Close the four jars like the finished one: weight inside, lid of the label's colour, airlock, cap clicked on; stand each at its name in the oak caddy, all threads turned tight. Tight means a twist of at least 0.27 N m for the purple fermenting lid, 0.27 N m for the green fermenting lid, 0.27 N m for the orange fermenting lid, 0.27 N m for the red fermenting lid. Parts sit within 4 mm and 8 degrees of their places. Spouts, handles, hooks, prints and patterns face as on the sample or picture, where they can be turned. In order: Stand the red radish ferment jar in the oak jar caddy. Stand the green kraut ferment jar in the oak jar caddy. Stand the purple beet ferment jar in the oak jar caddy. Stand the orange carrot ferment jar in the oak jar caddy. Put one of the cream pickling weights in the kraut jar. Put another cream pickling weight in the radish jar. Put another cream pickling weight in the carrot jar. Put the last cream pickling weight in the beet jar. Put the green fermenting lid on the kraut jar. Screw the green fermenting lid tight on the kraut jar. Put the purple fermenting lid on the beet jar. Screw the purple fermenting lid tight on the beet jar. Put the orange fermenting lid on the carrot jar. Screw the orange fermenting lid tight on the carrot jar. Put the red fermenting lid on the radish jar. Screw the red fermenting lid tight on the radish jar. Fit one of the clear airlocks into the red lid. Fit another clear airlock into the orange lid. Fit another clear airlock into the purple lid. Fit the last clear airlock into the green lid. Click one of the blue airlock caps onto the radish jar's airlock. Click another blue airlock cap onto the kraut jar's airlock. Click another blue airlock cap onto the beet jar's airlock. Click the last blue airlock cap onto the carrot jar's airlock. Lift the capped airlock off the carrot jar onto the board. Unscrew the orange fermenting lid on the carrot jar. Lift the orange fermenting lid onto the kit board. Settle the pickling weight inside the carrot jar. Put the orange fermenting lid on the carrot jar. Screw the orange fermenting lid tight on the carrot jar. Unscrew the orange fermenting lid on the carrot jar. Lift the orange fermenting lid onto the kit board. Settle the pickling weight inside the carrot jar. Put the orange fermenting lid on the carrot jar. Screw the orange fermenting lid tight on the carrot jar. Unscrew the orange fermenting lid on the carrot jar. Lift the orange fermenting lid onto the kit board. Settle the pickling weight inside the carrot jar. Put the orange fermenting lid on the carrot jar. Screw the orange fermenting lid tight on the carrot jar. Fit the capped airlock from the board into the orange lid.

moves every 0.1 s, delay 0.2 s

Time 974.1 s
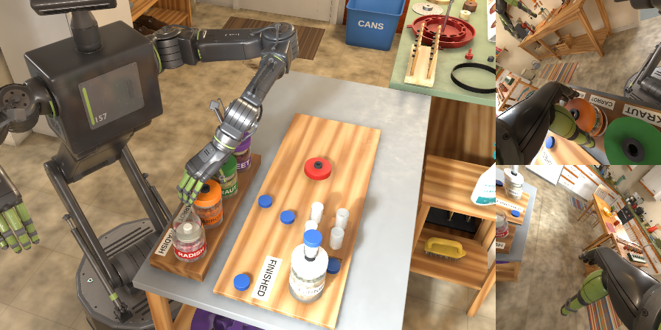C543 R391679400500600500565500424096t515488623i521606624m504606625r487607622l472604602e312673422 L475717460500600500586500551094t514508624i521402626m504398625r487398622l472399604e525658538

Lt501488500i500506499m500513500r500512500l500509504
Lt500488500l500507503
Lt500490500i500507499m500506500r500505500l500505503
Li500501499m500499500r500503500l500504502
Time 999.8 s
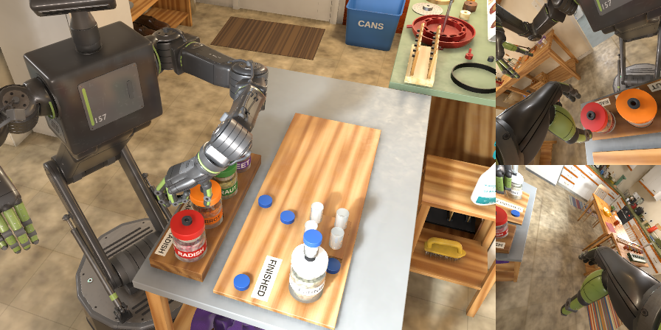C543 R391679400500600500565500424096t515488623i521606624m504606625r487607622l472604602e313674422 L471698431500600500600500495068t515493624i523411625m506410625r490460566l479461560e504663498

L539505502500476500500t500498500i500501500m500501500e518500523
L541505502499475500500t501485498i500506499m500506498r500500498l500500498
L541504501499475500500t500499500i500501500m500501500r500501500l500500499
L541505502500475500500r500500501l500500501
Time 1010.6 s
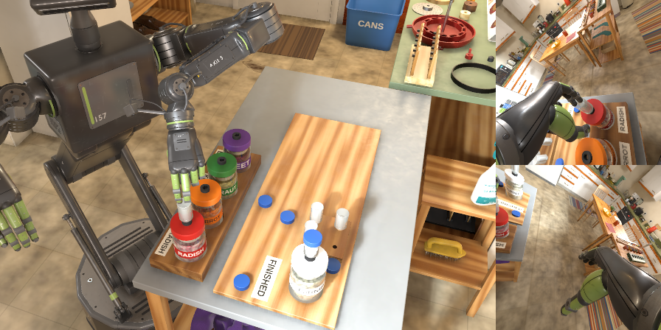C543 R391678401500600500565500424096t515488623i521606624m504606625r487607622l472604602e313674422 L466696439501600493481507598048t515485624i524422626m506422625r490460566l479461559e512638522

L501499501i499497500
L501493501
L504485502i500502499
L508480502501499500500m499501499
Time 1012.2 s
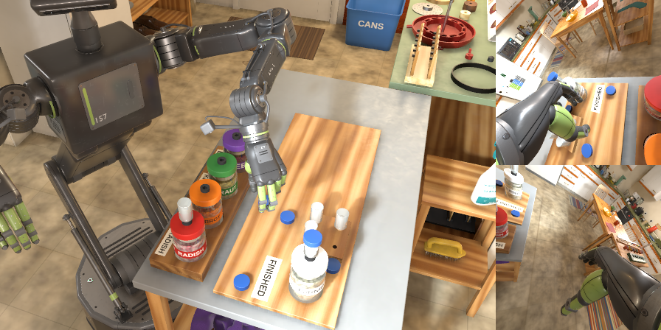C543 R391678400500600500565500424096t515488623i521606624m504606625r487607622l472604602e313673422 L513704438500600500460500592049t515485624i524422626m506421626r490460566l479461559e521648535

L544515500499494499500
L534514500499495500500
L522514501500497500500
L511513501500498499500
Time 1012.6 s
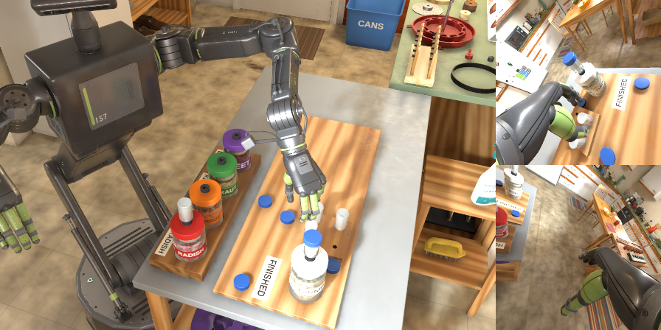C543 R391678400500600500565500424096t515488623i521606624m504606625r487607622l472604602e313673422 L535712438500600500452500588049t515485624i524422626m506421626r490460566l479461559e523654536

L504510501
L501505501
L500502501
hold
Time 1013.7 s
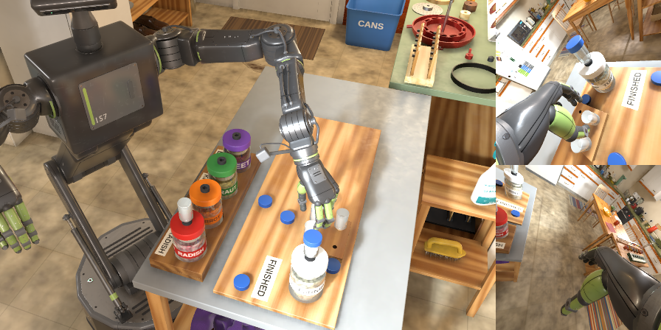C543 R391678400500600500565500424096t515488623i521606624m504606625r487607622l472604602e313673422 L541719438500600500449500586049t515485624i524422626m506421626r490460566l479461559e524658535

hold
L502506502e500501499
L503514503e500503499
L503518502
L501517501
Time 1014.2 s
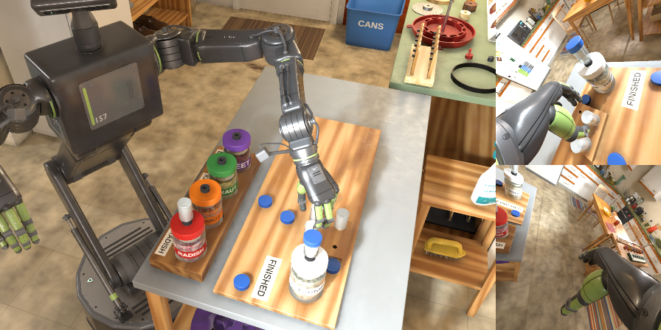C543 R391678400500600500565500424096t515488623i521606624m504606625r487607622l472604602e313673422 L541719438501600500449500586049t515485624i524422626m506421626r490460566l479461559e524658535

L500516501
L499514502
L500508502
hold
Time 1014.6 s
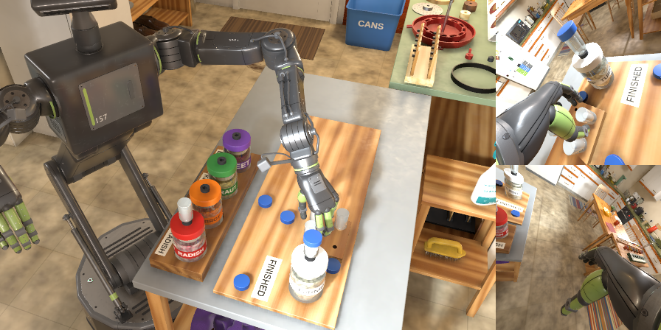C543 R391679400500600500565500424096t515488623i521606624m504606625r487607622l472604602e313674422 L542728438500600500449500586049t515485624i524422626m506421626r490460566l479461559e524662534

hold
hold
Lt500489500i500513500m500513500
hold
Lt500489500i500509499m500511499
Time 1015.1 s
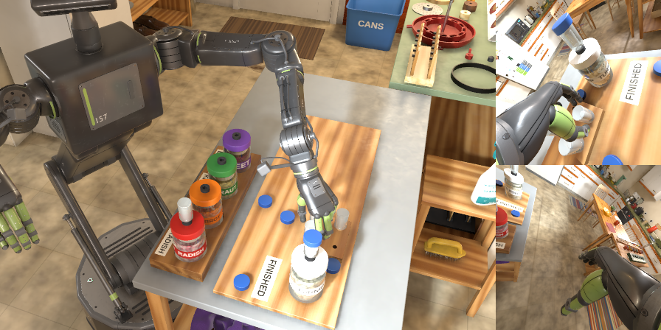C543 R391678400500600500565500424096t515488623i521606624m504606625r487607622l472604602e313674422 L542729439501600500449500586048t515485624i524422626m506422626r490460566l479461559e524663534

Lt500501500m500502499
Lt501496499i499504499m500503499r500500499l500500499
Lt501488497i499507499m500506498r500500497l501500497
Lt501483496i499509498m500508497
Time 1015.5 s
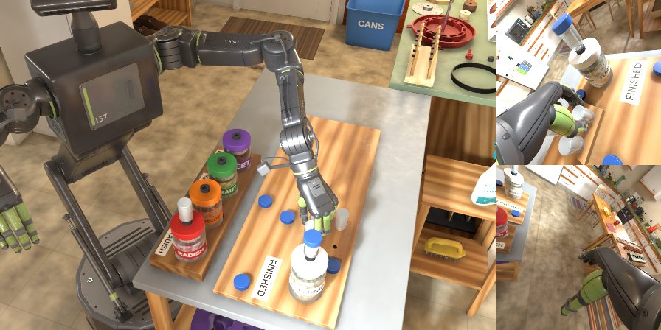C543 R391678400500600500565500424096t515488623i521606624m504606625r487607622l472604602e313674422 L542729439501600500449500586028t515476625i524433625m506433625r490460566l479461559e524663534

Lt501485496r500500497l501499497
L500492501t501484496i499510497m500508497r500500497l501500497
L500480501r500500497l500500498
L496471502r500500497l500500498
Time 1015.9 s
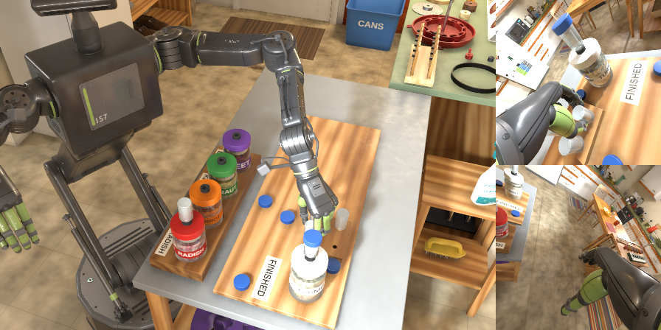C543 R391678400500600500565500424096t515488623i521606624m504606625r487607622l472604602e313674422 L542729439501600500449500586025t515475624i524435625m506434625r490460563l479461556e524663534

L490469504r500500497l500500498
L481471507e499483508
L472476511r499499498l500499498e499482510
L462478514e499484511
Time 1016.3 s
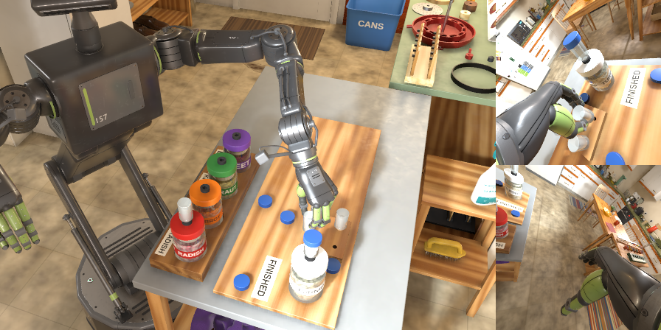C543 R391678400500600500565500424096t515488623i521606624m504606625r487607622l472604602e313674422 L540719439501600500449500586025t515475624i524436625m507435625r491460559l479461553e524658536

L454478516e498484510
L449475517m499508498r500499499l500499499e497483509
L448475517e495481505
L448475517e494480502
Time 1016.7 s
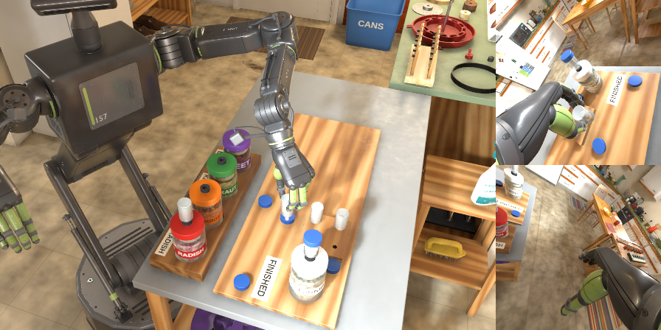C543 R391678400500600500565500424096t515488623i521606624m504606625r487607622l472604602e313673422 L524710444501600500449501586025t515475624i524436625m507435625r490459557l479460552e523651541

L448475517r500498499l500499500e493480498
L448475517e491479496
L450476517e489478493
L454478515e489479492
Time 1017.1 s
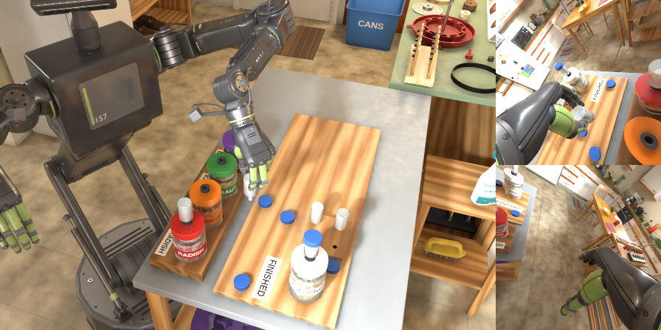C543 R391678400500600500565500424096t515488623i521606624m504606625r487607622l472604602e313673422 L502699451501600499449501586025t515475624i524436625m506435625r490458556l478459551e521643542

L462482513e489482492
L473491510
L484501507
L492506504
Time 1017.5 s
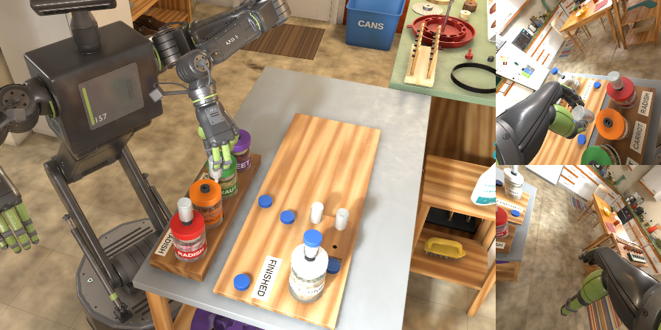C543 R391679400500600500565500424096t515488623i521606624m504606625r487607622l472604602e313674422 L482690456500600499448501586025t515475624i524436625m506435625r490457556l478458551e516634539

L497506502
L499503501
L500501501
hold
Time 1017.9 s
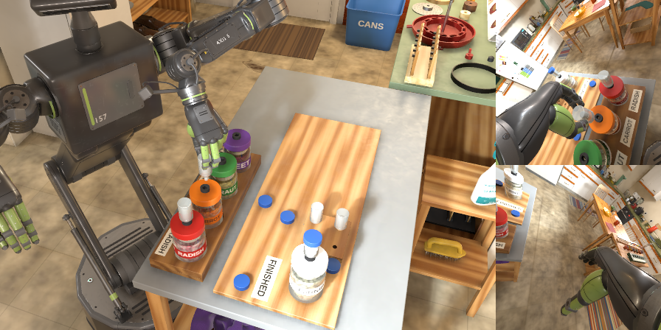C543 R391679400500600500565500424096t515488623i521606624m504606625r487607622l472604602e313674422 L478691458500600500449500586025t515475624i524436625m506435625r490457556l478458551e515633537

hold
hold
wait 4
L499503499502500499500
L497506497503500499500
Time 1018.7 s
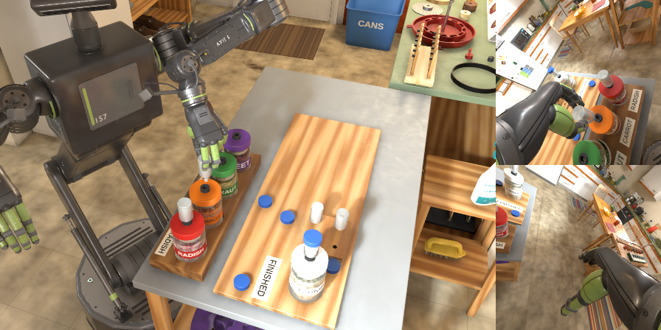C543 R391679400500600500565500424096t515488623i521606624m504606625r487607622l472604602e313674422 L478692458500600500449500586025t515475624i524436625m506435625r490457556l478458551e515633537

L497509498
L499509500
L500508502
L500507502
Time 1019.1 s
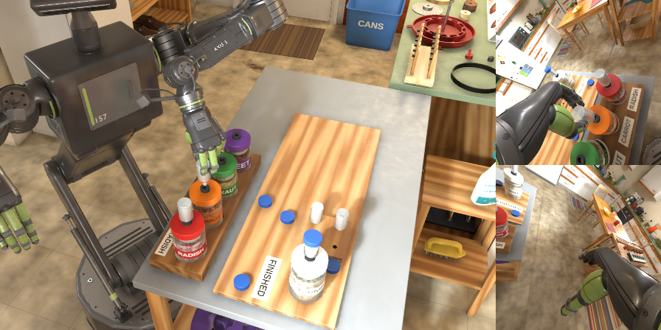C543 R391679400500600500565500424096t515488623i521606624m504606625r487607622l472604602e313674422 L477695457501600503449498586025t515475624i524436625m506435625r490457556l478458551e515633533

L500504502
hold
hold
Lt501488497i499507498m500505498
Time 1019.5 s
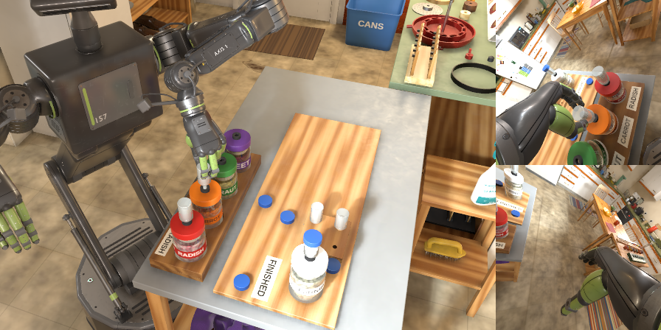C543 R391679400500600500565500424096t515488623i521606624m504606625r487607622l472604602e313674422 L477698457501600503449498586025t515475624i524436625m506435625r490457556l478458551e515635533

Lt500496499i500502499m500502499
Lt500501500i500499500m500499500
Lt500503500i500497500m500497500
Lt500505500i500495500m500495500
Lt500511500i500486500m500485500r500502504l501502502
Lt500507500i500489500m500489500r500501504l500501503
Lr500502507l501502505
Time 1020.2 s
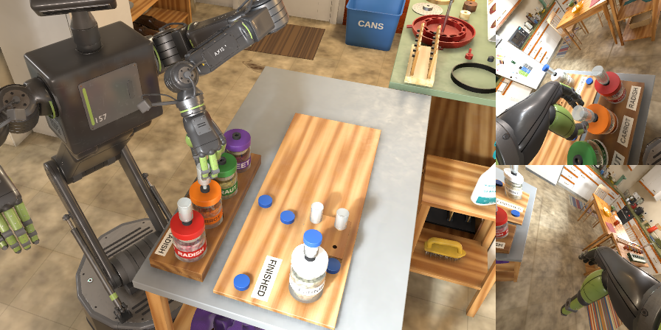C543 R391679400500600500565500424096t515488623i521606624m504606625r487607622l472604602e313674422 L477698457501600503449498586034t515480624i524431625m506430625r490457556l478458551e515635533

hold
Lr500500504l500500502
L500497501r500500502l500500502
L500490501r500500502
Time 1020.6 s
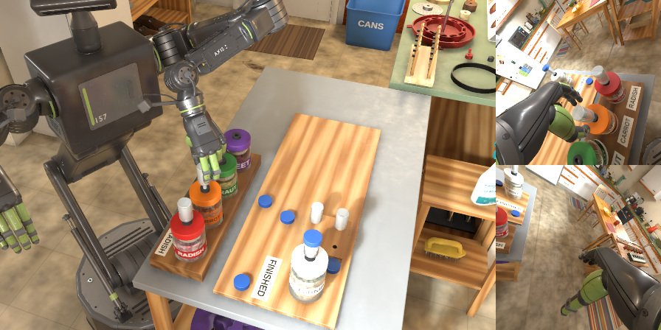C543 R391679400500600500565500424096t515488623i521606624m504606625r487607622l472604602e313674422 L477698457501600503449498586049t515486624i524422625m506421625r490460563l479461556e515635533

L500483501l500500502
L501481502r500500501
L500484503l500500501e496491504
L496489509
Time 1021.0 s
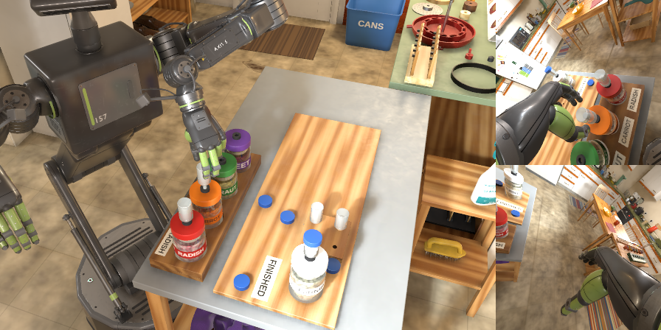C543 R391679400500600500565500424096t515488623i521606624m504606625r487607622l472604602e313674422 L477693457501600503449498586049t515486624i524421625m506421625r490459565l478460558e515634533

L492494515499500500500
L491499518498500501500l501501501
L492502517498500501500
L495506512
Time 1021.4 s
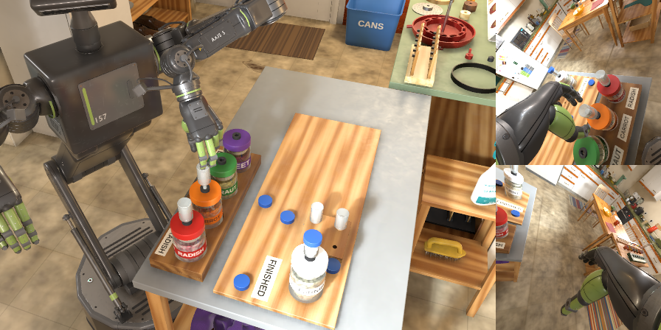C543 R391679400500600500565500424096t515488623i521606624m504606625r487607622l472604602e313673422 L474689460501600502449499586049t515486624i524421625m506421625r490459566l478460559e514631536

L498508505499500500500
L500511501
L500512501
L500515503m501499501
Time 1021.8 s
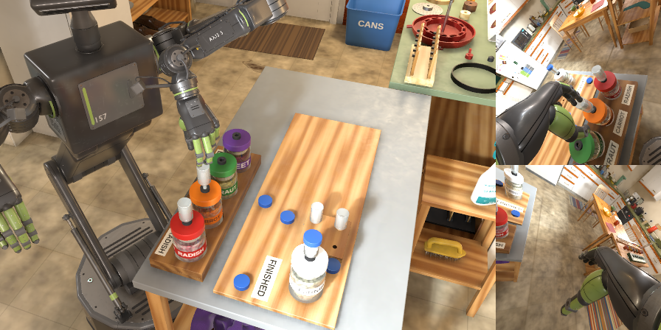C543 R391678400500600500565500424096t515488623i521606624m504606625r487607622l472604602e313674422 L472692464500600499449501586049t515486624i524422625m506421625r490459566l479461560e515632538

L500518503i499499501
L501520503e501505494
L501520502
L501518503m501498502
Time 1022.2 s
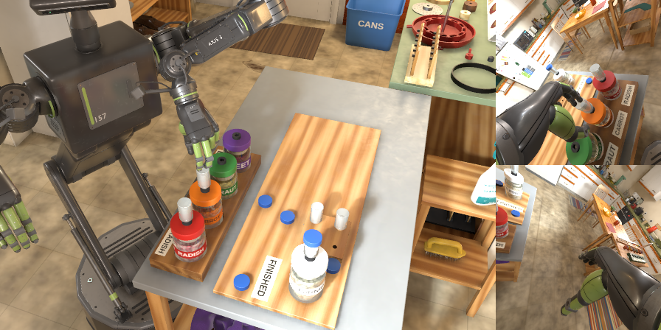C543 R391678400500600500565500424096t515488623i521606624m504606625r487607622l472604602e313673422 L472696464501600497449503586049t515486624i524421625m506422624r490459566l479461560e516633537

L501518504m501497502
hold
Li500499501m500496502
hold
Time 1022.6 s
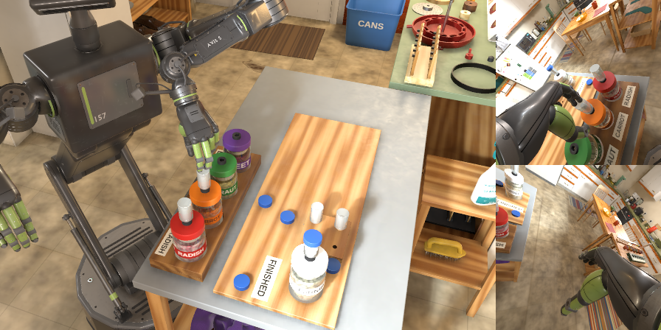C543 R391678401500600500565500424096t515488623i521606624m504606625r487607622l472604602e313673422 L472696464502600494449506586049t515486624i523422625m507423624r490459566l479461560e516633537

L501516503m500496503
L501511503
L502504502i501499501
L502498502i501499501
L502493502m500497502
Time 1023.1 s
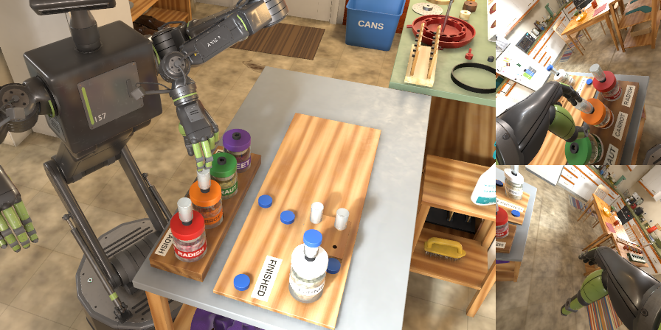C543 R391678400500600500565500424096t515488623i521606624m504606625r487607622l472604602e313673422 L472696464502600496449504586050t515486624i523421626m507421625r490459566l479461560e515633537

L504485501i500501500
L508480499501501501500m500501499
L518487498i500501499m500503498
L528499496500502500500
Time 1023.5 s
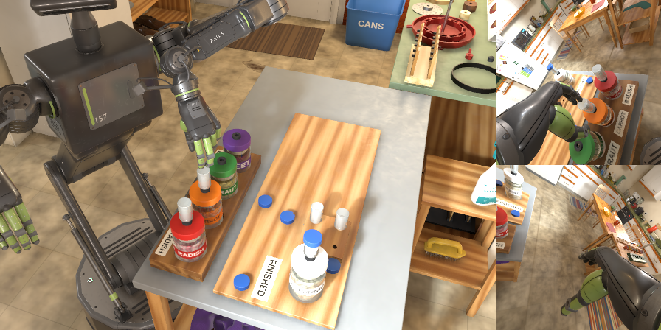C543 R391679400500600500565500424096t515488623i521606624m504606625r487607622l472604602e313674422 L473691464500600499449501586051t515486624i524420626m507418627r490459566l479461560e515632539

L540509494500503500500e511516519
L549513492500503500500
L554514491500502500500
L556515491500503500500
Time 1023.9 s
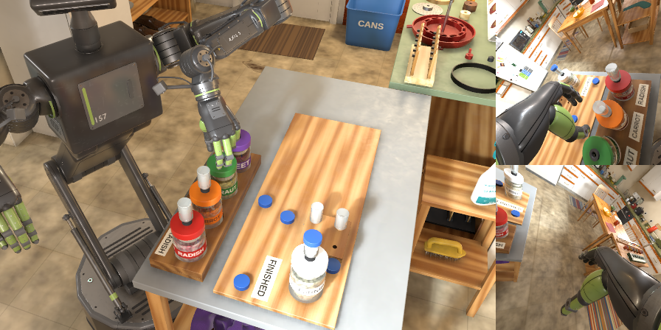C543 R391678400500600500565500424096t515488623i521606624m504606625r487607622l472604602e313673422 L487692462500600500452500588049t515486624i524421625m507421625r490459566l479461560e519636545

L557516491499503500500
L556516491499503499500
L556515491500503499500e504514503
L556515490500503500500e503511499
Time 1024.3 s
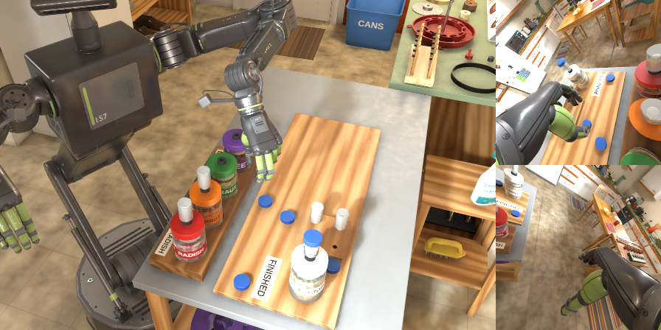C543 R391678400500600500565500424096t515488623i521606624m504606625r487607622l472604602e313673422 L511699457499600500455500589049t515486624i524421625m507421625r490459566l479461560e523646552

L556515490499503500500
L556515490499503499500
L555515490499503499500
L553515491499503500500
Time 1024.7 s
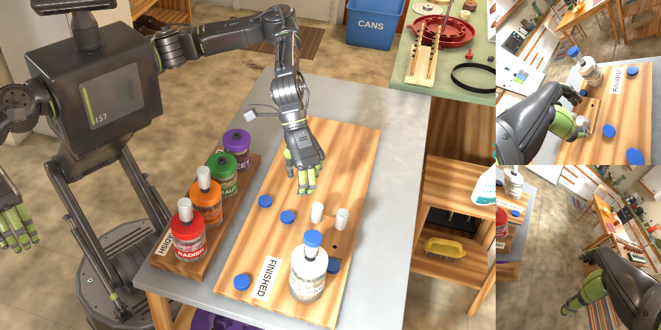C543 R391678400500600500565500424096t515488623i521606624m504606625r487607622l472604602e313674422 L536706453499600500460499591049t515486624i524421625m507421625r490459566l479461560e525652552

L545513492500503500500
L535512494500502499500
L522512496499501499500
L512513499499501499500
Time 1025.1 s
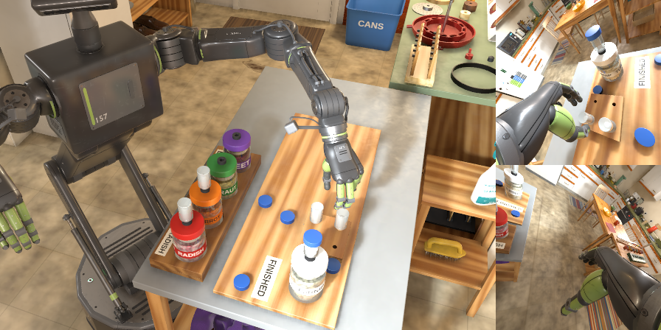C543 R392678400500600500565500424096t515488623i521606624m504606625r487607622l472604602e313673422 L557713449499600501464499593049t515486624i524421625m507421625r490459566l479461560e526660544

L504509500e500503495
L500505500
L499501501
hold
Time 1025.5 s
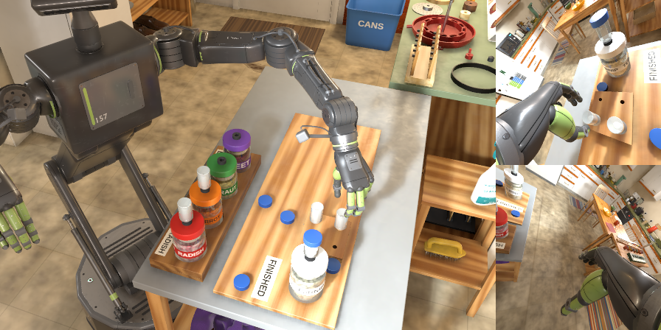C543 R391678400500600500565500424096t515488623i521606624m504606625r487607622l472604602e313673422 L562718448500600500465500594049t515486624i524421625m507421625r490459566l479461560e526663541

L500499501
hold
L500500501
L501506503
L502512505
L501517504
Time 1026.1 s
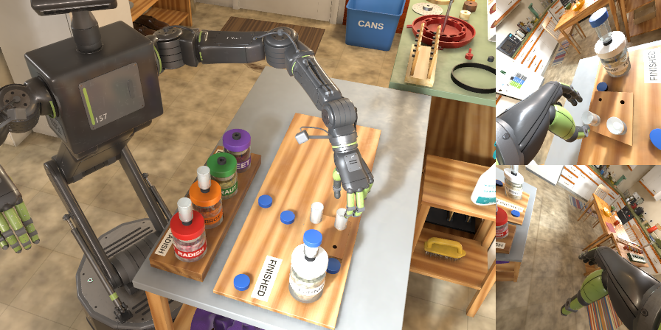C543 R391678400500600500565500424096t515488623i521606624m504606625r487607622l472604602e313673422 L562719448500600500465500594049t515486624i524421625m507421625r490459566l479461560e526663541

L500517502
L500516501
L500514500
L499508501
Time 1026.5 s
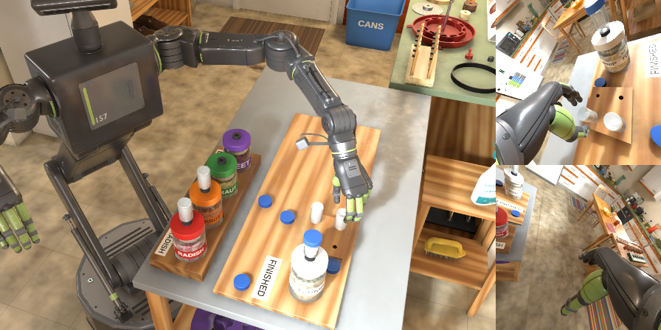C543 R391678400500600500565500424096t515488623i521606624m504606625r487607622l472604602e313673422 L563725449500600500465500594049t515486624i524421625m507421625r490459566l479461560e526667541

hold
hold
hold
hold
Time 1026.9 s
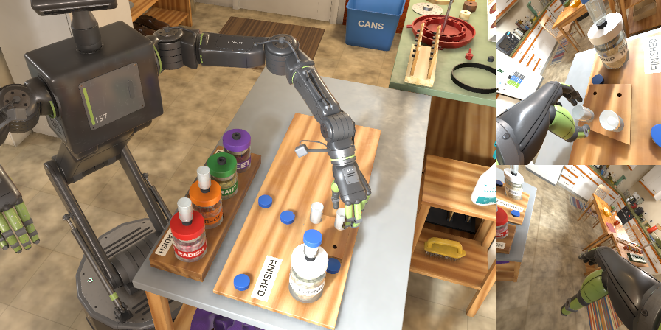C543 R391678400500600500565500424096t515488623i521606624m504606625r487607622l472604602e313673422 L563729449500600500465500594049t515486624i524421625m507421625r490459566l479461560e526669541

hold
hold
L499498500
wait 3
Lt500488500i500512500m500512500
hold
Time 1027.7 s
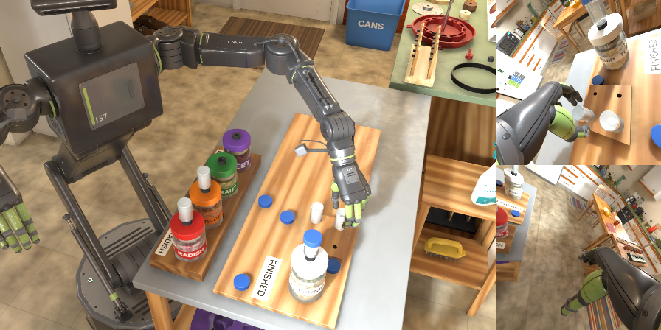C543 R391678400500600500565500424096t515488623i521606624m504606625r487607622l472604602e313673422 L562729449500600500465500593049t515486624i524421625m507421625r490459566l479461560e526668541

Lt500489500i500512500m500512500
Lt500497500
Li499501500m500502499
Lt501492498i499502499m499504498r500500499l500499498
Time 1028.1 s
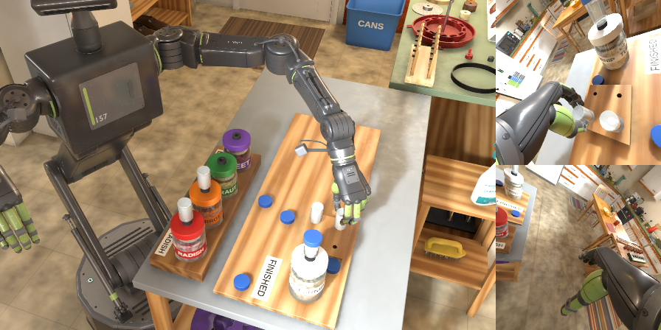C543 R391678400500600500565500424096t515488623i521606624m504606625r487607622l472604602e313673422 L562729449500600500465500594027t515475624i524433626m507433626r490459566l479461560e526668541

L500500501t502485496i499505498m499506497r500500497l500500497
Lt502484496i499506498m500507497l501500497
L500491501t501484496i499509498m500509497r500500497l501500497
L500478501r500500497
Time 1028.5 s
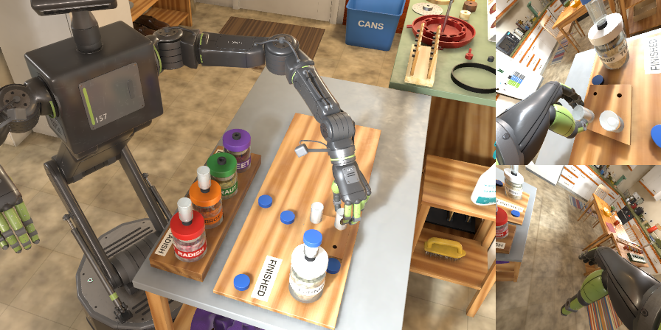C543 R391678400500600500565500424096t515488623i521606624m504606625r487607622l472604602e313673422 L563729449500600500465500594025t515474624i524434625m506434625r490459564l479461557e526668541

L497463504500501500500i499508498l500500498e500482504
L492454508500503500500r500500497l500500498e500478509
L484453515500507500500e500480519
L476462524500511500500r500499497l500499498e501486528
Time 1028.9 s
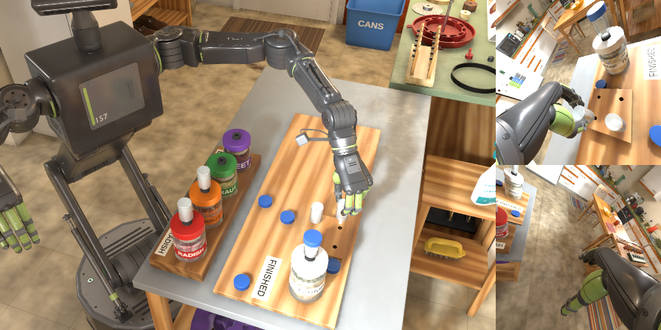C543 R391678400500600500565500424096t515488623i521606624m504606625r487607622l472604602e312673422 L562718450500600500466500594025t515474624i524435625m506434625r490460560l479461555e526665542

L469473531500514500500e501492535
L465482535500516500500e500498538
L462487537500518501500t500484496r499499499l500499499e498502539
L460488538501518501500e496503538
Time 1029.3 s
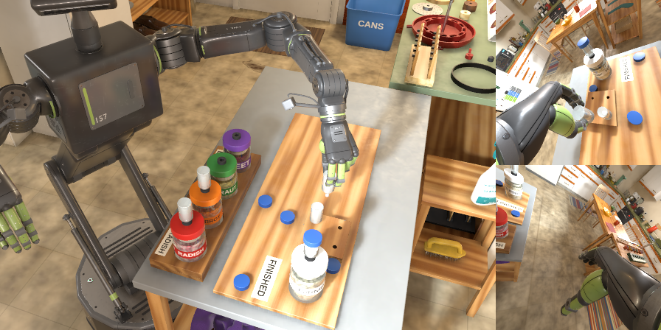C543 R391678400500600500565500424096t515488623i521606624m504606625r487607622l472604602e313673422 L551704460501600500482501598025t515474624i524435625m506434625r491459557l479460552e526658554

L460488538501518501500e495505535
L460487537500518500500r500499499l500499499e493504534
L460488538500519500500
L460488538501519501500
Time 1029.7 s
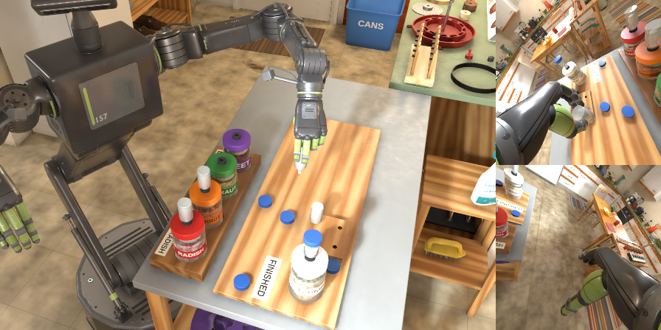C543 R391678400500600500565500424096t515488623i521606624m504606625r487607622l472604602e313673422 L534699475501600500508500600025t514474624i524435625m506434625r490458557l478459552e525659570

L460488538501518501500
L460488538501518501500
L460488538501519501500
L461488537500518501500
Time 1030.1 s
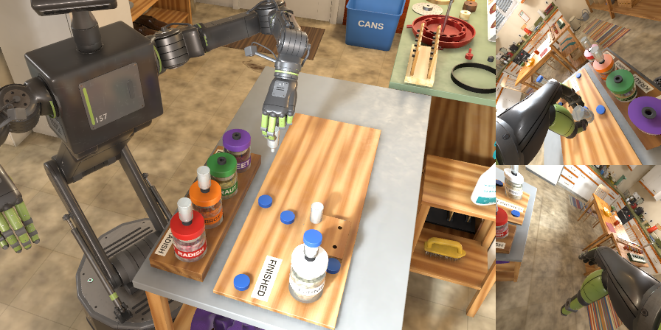C543 R391678400500600500565500424096t515488623i521606624m504606625r487607622l472604602e313674422 L517694491501600500534500594025t514474624i524435625m506434625r490457556l478458551e521662583

L465489533500516501500
L471492527501514500500
L479497520501510500500
L487505512501506501500
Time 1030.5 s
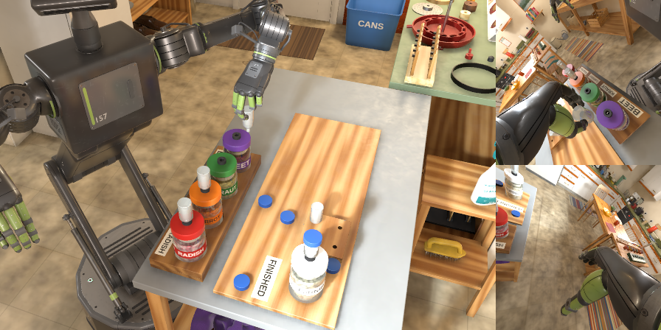C543 R391678400500600500565500424096t515488623i521606624m504606625r487607622l472604602e313674422 L500689507501600499558500581025t514474624i524435625m506434625r490457556l478458551e516665595

L493509506501503501500
L497508502500502501500
L499504501
L500501500
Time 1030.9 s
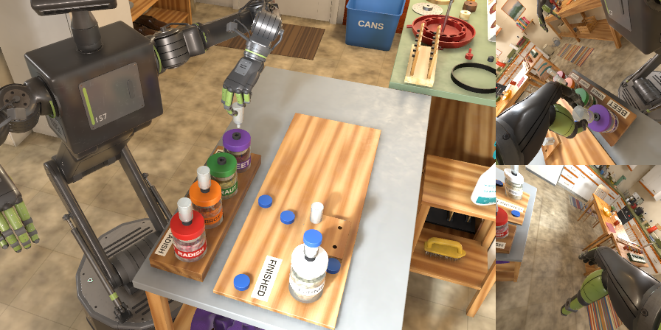C543 R391678400500600500565500424096t515488623i521606624m504606625r487607622l472604602e313674422 L496691510500600500563500578025t514474624i524435625m506434625r490457556l478458551e514666597

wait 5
L500500500
hold
hold
hold
L498502497501500498500
